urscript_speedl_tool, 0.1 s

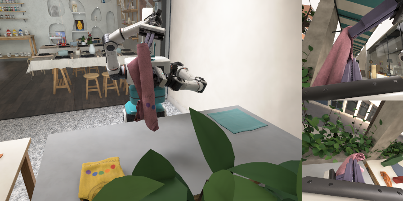R -21 133 963, -18 47 -86, -97 -22 8, 4. L -81 216 951, -84 -45 -29, -20 -25 95, 3. Base. Camera 1478, 0 38 92, 100 0 0

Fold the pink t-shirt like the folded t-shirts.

speedl(in_tool([0.000, 0.000, 0.000, 0.00, 0.00, 0.00]), a=5) # right
rq_move(255) # right
speedl(in_tool([-0.002, -0.005, 0.002, 0.00, 0.00, 0.00]), a=5) # left
rq_move(252) # left
set_base([0.000, 0.000, 0.00])
